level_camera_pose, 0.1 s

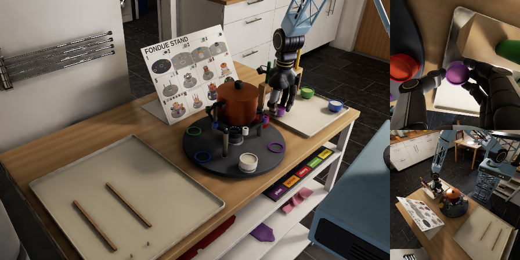R 327 685 1136, 2 100 2, 58 -3 81, 50, tips 0 -31 174, 30 27 176, 0 42 178, -30 27 176. Camera 727, 0 57 82, 100 0 0
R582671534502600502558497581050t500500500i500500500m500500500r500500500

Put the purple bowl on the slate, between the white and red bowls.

R583667532501600502552497585035t500509499i500498501m500484498r500500501
